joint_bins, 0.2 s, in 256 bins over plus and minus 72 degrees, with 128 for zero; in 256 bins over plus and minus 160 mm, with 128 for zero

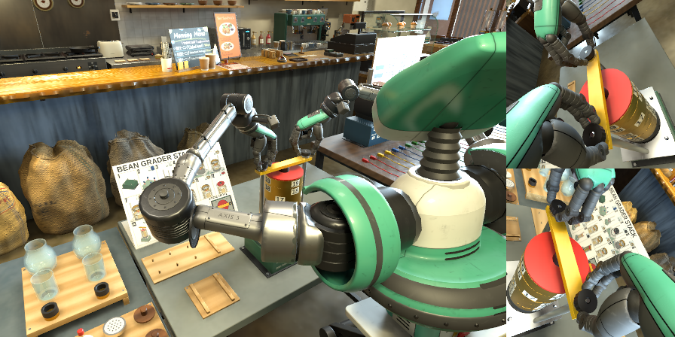R joints 113 38 -88 100 101 -63 6, 501 -6 364, 0 0 -100, 53 85 0, 25, tips 14 27 124, 24 67 125, 6 66 124, -10 40 61, -21 39 55. L joints 97 62 -67 110 105 -75 -14, 468 157 364, 2 2 -100, -45 89 1, 25, tips 19 -25 124, 24 -64 125, 6 -66 125, -10 -40 60, -21 -39 54. Torso joints 235. Base. Camera -316 529 790, 82 -35 -45, -39 -92 1

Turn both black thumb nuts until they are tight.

138 126 119 136 109 125 177 26 128 126 128 128 128 128 128 128 128 128 128 128 127 128 127 125 118 131 111 143 112 88 25 128 130 129 128 128 128 128 128 128 128 128 128 128 128 127 129 128 128 128
